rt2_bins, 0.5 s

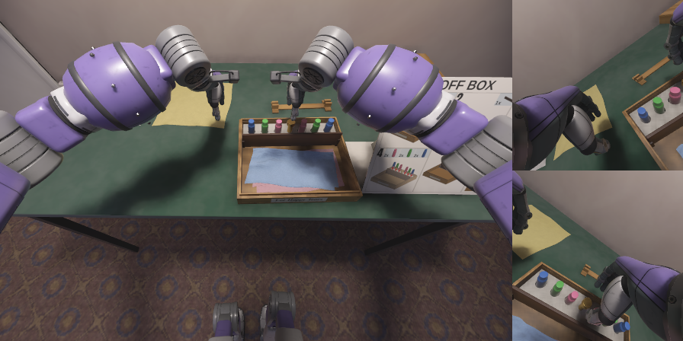R 599 -103 917, 0 0 -100, 100 0 0, 46, tips 15 17 124, 21 77 125, 4 78 126, -13 78 122. L 600 106 917, 0 -1 -100, -100 0 0, 46, tips 15 -17 124, 21 -77 125, 4 -77 125, -13 -78 121. Base. Head 0 58. Camera 157 0 1295, 53 0 -85, 0 -100 0

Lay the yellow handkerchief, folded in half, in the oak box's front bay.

0 128 128 128 128 128 128 133 128 128 128 128 128 128 128 128 128 128 128 128 128 128 128 128 128 128 134 128 128 128 128 128 128 128 128 128 128 128 128 157 193 125 128 128
